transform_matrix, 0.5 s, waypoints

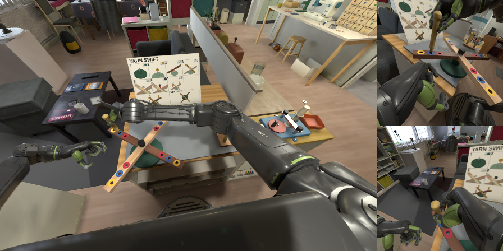R 493 277 193, -5 69 -72, 100 9 2, 6, tips 16 32 124, 17 60 125, 7 45 62, -10 43 56, -22 42 51. L 375 353 77, -43 -64 -64, -83 56 0, 29, tips 16 -16 107, 16 -77 107, 6 -43 74, -10 -40 66, -21 -39 59. Head -9 53. Camera 96 -8 624, 59 -9 -80, -15 -99 0
right matrix: -0.074 0.996 -0.049 0.493 0.718 0.087 0.691 0.277 0.692 0.016 -0.721 0.193; gripper: 0.006; thumb: 0.016 0.032 0.124; index: 0.017 0.060 0.125; middle: 0.007 0.045 0.062; ring: -0.010 0.043 0.056; little: -0.022 0.042 0.051
left matrix: -0.357 -0.831 -0.426 0.375 -0.532 0.556 -0.639 0.353 0.768 -0.002 -0.641 0.077; gripper: 0.029; thumb: 0.016 -0.016 0.107; index: 0.016 -0.077 0.107; middle: 0.006 -0.043 0.074; ring: -0.010 -0.040 0.066; little: -0.021 -0.039 0.059
head: -0.154 0.926

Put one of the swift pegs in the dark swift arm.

right matrix: -0.066 0.996 -0.058 0.494 0.715 0.088 0.694 0.276 0.696 0.004 -0.718 0.184; gripper: 0.000; thumb: 0.017 0.047 0.119; index: 0.018 0.044 0.119; little: -0.021 0.041 0.053
left matrix: -0.356 -0.835 -0.419 0.375 -0.537 0.550 -0.640 0.352 0.765 -0.002 -0.644 0.077; thumb: 0.016 -0.017 0.107; index: 0.016 -0.078 0.107; ring: -0.010 -0.039 0.066
